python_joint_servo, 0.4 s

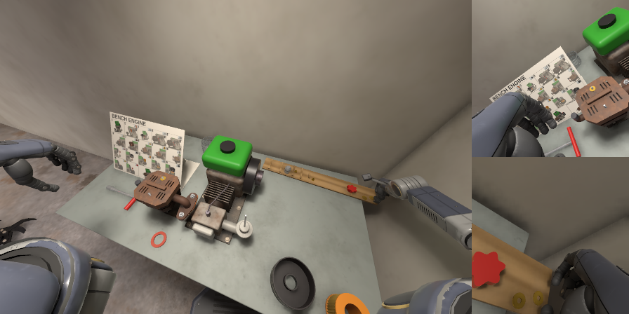R joints 72 76 -111 58 56 -36 39, 516 -595 30, -7 -12 -99, 86 -51 0, 16, tips 17 25 106, 17 69 108, 6 43 74, -10 40 66, -22 39 60. L joints 97 69 -32 110 91 -113 -7, 296 434 363, 0 -1 -100, -99 17 0, 35, tips 15 -22 124, 21 -72 126, 4 -72 125, -13 -73 121, -28 -74 110. Torso joints 551. Base. Head 5 47. Camera 112 6 672, 68 5 -73, 8 -100 0
right.servo_j([1.255, 1.323, -1.935, 1.016, 0.980, -0.622, 0.679])
right.gripper.move(0.016)
right.move_thumb(0.017, 0.025, 0.106)
right.move_index(0.017, 0.069, 0.108)
right.move_middle(0.006, 0.043, 0.074)
right.move_ring(-0.010, 0.040, 0.066)
right.move_little(-0.022, 0.039, 0.060)
left.servo_j([1.694, 1.210, -0.563, 1.915, 1.591, -1.976, -0.117])
left.gripper.move(0.035)
left.move_thumb(0.015, -0.022, 0.124)
left.move_index(0.021, -0.072, 0.126)
left.move_middle(0.004, -0.072, 0.125)
left.move_ring(-0.013, -0.073, 0.121)
left.move_little(-0.028, -0.074, 0.110)
torso.move(0.551)
base.move(0.000, 0.000, 0.000)
head.move(0.080, 0.821)

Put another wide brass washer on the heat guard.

right.servo_j([1.225, 1.268, -1.933, 0.964, 0.880, -0.632, 0.801])
right.move_thumb(0.017, 0.026, 0.106)
right.move_ring(-0.010, 0.040, 0.065)
right.move_little(-0.021, 0.039, 0.060)
left.move_thumb(0.015, -0.021, 0.125)
left.move_little(-0.029, -0.074, 0.109)
